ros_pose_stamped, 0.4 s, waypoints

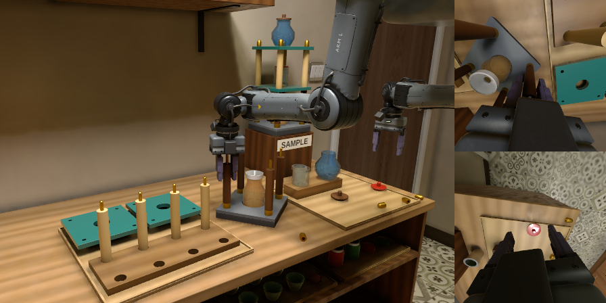R 300 -300 943, 0 0 -100, -95 -31 0, 72. L 393 333 932, 0 1 -100, 33 95 1, 32. Base. Camera -466 886 1292, 81 -52 -27, -54 -84 1
right_pose: {position: {x: 0.3002, y: -0.2999, z: 0.9434}, orientation: {x: -0.810, y: 0.587, z: 0.001, w: 0.001}}
right_gripper: {position: 0.0718}
left_pose: {position: {x: 0.3934, y: 0.3331, z: 0.9319}, orientation: {x: 0.165, y: 0.986, z: 0.003, w: 0.000}}
left_gripper: {position: 0.0319}
base: {forward: 0.0000, left: 0.0000, turn_left: 0.000}

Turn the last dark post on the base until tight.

right_pose: {position: {x: 0.3004, y: -0.3000, z: 0.9435}, orientation: {x: -0.809, y: 0.588, z: 0.001, w: 0.001}}
left_pose: {position: {x: 0.3934, y: 0.3321, z: 0.9320}, orientation: {x: -0.234, y: 0.972, z: 0.004, w: 0.001}}
left_gripper: {position: 0.0000}
base: {forward: 0.0000, left: 0.0002, turn_left: 0.000}
